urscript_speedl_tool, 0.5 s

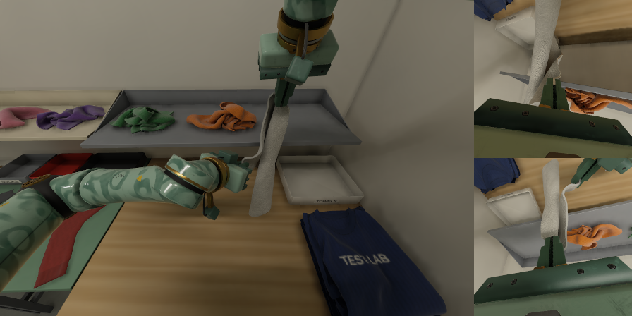R 97 124 346, 5 89 45, -100 6 0, 4. L 17 297 320, 48 50 72, -83 0 56, 3. Base. Head 0 40. Camera 640, 0 64 76, 100 0 0

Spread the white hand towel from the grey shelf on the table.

speedl(in_tool([0.006, -0.001, 0.004, 0.00, -0.05, -0.62]), a=5) # right
rq_move(250) # right
speedl(in_tool([-0.015, 0.057, -0.042, 0.13, 0.15, 0.33]), a=5) # left
rq_move(255) # left
set_base([0.000, 0.000, 0.000])
set_head([0.00, 0.00])
